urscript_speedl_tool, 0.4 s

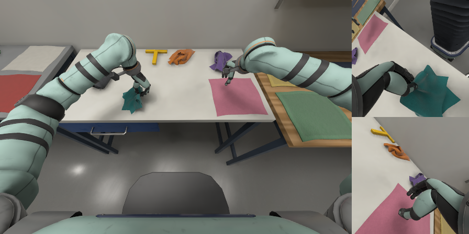R 228 381 417, 0 100 1, 0 -1 100, 36, tips 13 15 104, 18 63 105, 3 64 105. L -171 417 365, -47 89 0, -89 -47 0, 0, tips 14 -36 103, 18 -47 105, 4 -48 105. Base. Head 0 50. Camera 1306, 0 87 50, 100 0 0

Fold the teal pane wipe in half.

speedl(in_tool([-0.001, 0.000, 0.000, 0.00, 0.00, 0.00]), a=5) # right
rq_move(140) # right
set_thumb([0.000, 0.000, 0.000]) # right
set_index([0.000, 0.000, 0.000]) # right
set_middle([0.000, 0.000, 0.000]) # right
speedl(in_tool([0.003, -0.085, 0.022, -0.22, 0.00, 0.00]), a=5) # left
rq_move(255) # left
set_thumb([0.000, 0.000, 0.000]) # left
set_index([0.000, 0.000, 0.000]) # left
set_middle([0.000, 0.000, 0.000]) # left
set_base([0.000, 0.000, 0.000])
set_head([0.00, 0.00])
